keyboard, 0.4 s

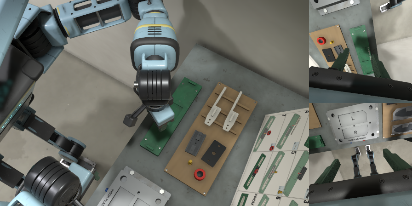R -196 787 107, 0 100 0, -49 0 -87, 110. L -22 872 341, -1 100 1, -50 -1 86, 56. Base. Camera 1044, -3 91 41, 100 3 0

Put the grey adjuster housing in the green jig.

L> d76 f53 s17 q24
